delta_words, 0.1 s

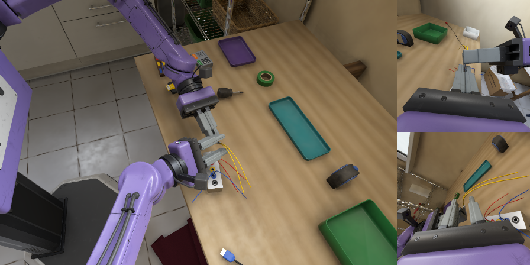R 64 526 297, 77 26 59, 29 68 -67, 26. L 50 542 331, 42 31 -85, -88 -9 -46, 5. Camera 676, 2 85 53, 100 -3 0

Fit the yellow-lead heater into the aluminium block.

R right 0 close 26 L right 0 close 5
